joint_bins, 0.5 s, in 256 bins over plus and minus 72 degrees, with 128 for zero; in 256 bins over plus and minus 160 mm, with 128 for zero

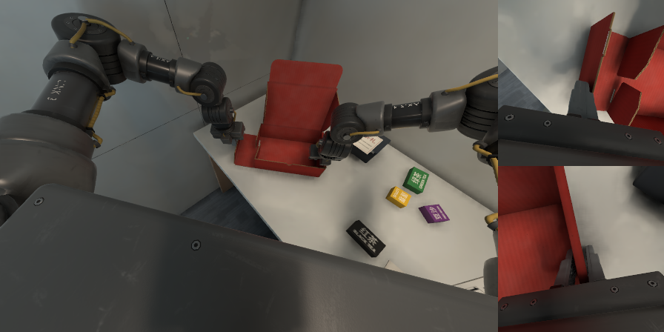R joints 95 17 -124 105 -61 -29 -8, 558 -180 28, 42 -10 -90, 6 -99 14, 17. L joints 95 29 -111 113 -64 -17 -3, 517 174 73, 25 -9 -96, 8 -99 11, 0. Torso joints 704. Base. Camera 116 16 603, 50 12 -86, 23 -97 0

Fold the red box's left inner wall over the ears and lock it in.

127 128 128 127 128 128 128 33 137 106 123 134 118 115 158 58 129 128 128 128
